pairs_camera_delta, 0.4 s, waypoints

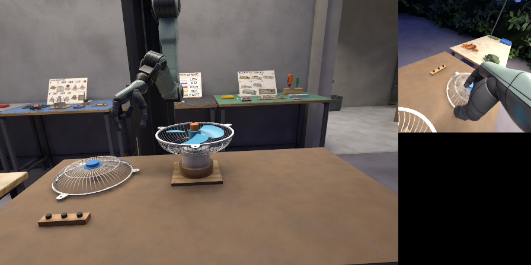R -239 -27 819, 16 98 -6, -94 14 -30, 39, tips 20 16 148, 19 96 150, 8 53 90, -14 49 79. Base. Camera 390, -4 -96 -29

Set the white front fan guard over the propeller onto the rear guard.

position x=-139 y=+74 z=+37 rotation rx=-13.5 ry=+21.7 rz=+4.9 grip=-1 thumb thumb_x=+0 thumb_y=+0 thumb_z=+0 index index_x=+0 index_y=+0 index_z=+0 middle middle_x=+0 middle_y=+0 middle_z=+0 ring ring_x=+0 ring_y=+0 ring_z=+0 | base forward=+0 left=+0 turn_left=+0.0
